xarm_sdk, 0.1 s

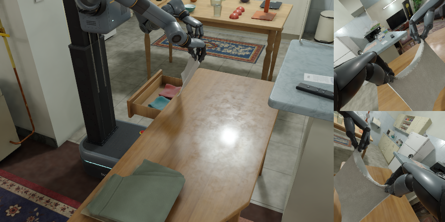R 582 -82 996, 6 25 -97, 65 73 23, 0, tips 17 41 124, 24 53 126, 6 53 126, -13 47 121. L 514 110 1001, 22 -17 -96, -96 15 -25, 0, tips 13 -40 124, 24 -52 125, 6 -53 126, -13 -47 121. Base. Camera 984 -1447 1657, -32 76 -57, 93 37 -1
right.set_servo_cartesian([582.3, -82.2, 996.4, 166.8, -6.7, 139.8])
right.set_gripper_position(0)
right.move_thumb(16.7, 41.2, 123.8)
right.move_index(24.0, 52.9, 125.6)
right.move_middle(5.6, 52.6, 125.5)
right.move_ring(-12.6, 47.5, 121.2)
left.set_servo_cartesian([513.8, 110.0, 1001.0, -165.6, -7.3, -101.0])
left.set_gripper_position(0)
left.move_thumb(13.3, -39.7, 124.3)
left.move_index(23.9, -51.6, 125.3)
left.move_middle(5.6, -53.0, 126.0)
left.move_ring(-12.6, -47.4, 121.2)
base.move(0.0, 0.0, 0.0)

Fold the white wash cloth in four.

right.set_servo_cartesian([586.1, -82.3, 993.9, 167.1, -6.9, 139.8])
right.set_gripper_position(3)
right.move_thumb(21.8, 74.7, 106.3)
right.move_index(22.0, 31.2, 115.4)
right.move_middle(5.6, 40.2, 118.7)
right.move_ring(-13.1, 47.4, 121.2)
left.set_servo_cartesian([517.7, 109.9, 998.8, -165.9, -7.3, -101.0])
left.move_thumb(21.8, -76.7, 105.4)
left.move_index(22.2, -29.2, 115.1)
left.move_middle(5.6, -40.1, 119.3)
left.move_ring(-13.1, -48.0, 121.1)
base.move(1.4, 0.0, 0.0)
